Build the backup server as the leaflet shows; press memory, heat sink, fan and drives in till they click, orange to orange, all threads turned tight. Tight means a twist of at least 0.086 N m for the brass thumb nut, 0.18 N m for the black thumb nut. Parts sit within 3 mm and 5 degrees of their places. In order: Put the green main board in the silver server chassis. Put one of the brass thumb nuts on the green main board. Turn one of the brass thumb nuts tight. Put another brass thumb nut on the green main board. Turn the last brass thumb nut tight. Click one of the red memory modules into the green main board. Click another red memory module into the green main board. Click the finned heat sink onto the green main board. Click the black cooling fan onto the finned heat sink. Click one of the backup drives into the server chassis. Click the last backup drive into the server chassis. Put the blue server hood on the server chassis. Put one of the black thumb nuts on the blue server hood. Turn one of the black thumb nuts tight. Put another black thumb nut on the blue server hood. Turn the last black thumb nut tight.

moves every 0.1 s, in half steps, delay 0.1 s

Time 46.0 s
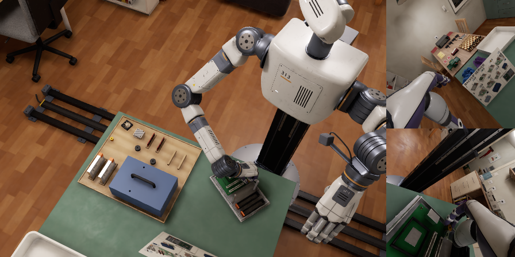C559 R570866405524595479582491556009t512534624i523558626m506560625r490540560l479539554e504802464 L585724322500600500562500578096t515512623i521394624m504394625r487393622l472396602e669722335

R500500493500398500500i500504500e536476382
R501500490500392500500t502502500i500495500m500496500r500501506l500500505
R502500492500394500500t502502500i500495500m500495500
R503498493501400502500i500494500m500495500
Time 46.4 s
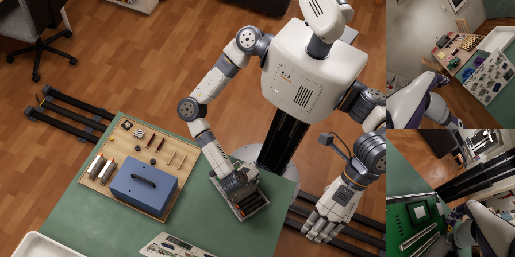C559 R570866404533595499526492596013t513532624i524560626m506561625r490540563l479539557e513797442 L585724321500600500562500578096t515512623i521394624m504394625r487393622l472396602e669722335

R502498496501434502500t501500500i500500499m500495500r500500501
R501500497501480502500m500495500
R498502501500536500500t500505499i499495499m500498499
R496500505498580501500t501511497i499492498m500498498r500500497l501500498e451516568
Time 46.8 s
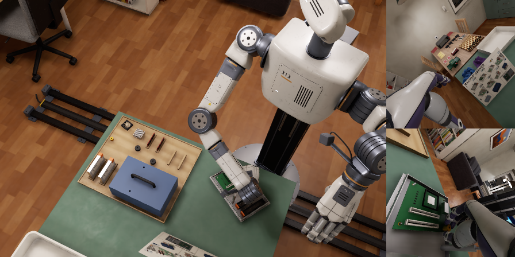C559 R571865404530595512490491599011t515532625i524559625m507557626r490540566l478539559e518795435 L586724322500600500562500578096t515512623i521394624m504394625r487393622l472396602e669722335

R495500508500602500500t501511497m499497497
R498500508500608500500t502512496m499495497r500500497l501500497
R500500507500608500500t503513496i498493498m499494497r500500497l501500497
R502500506499600498500t504515495i498493498m500493497e463516617
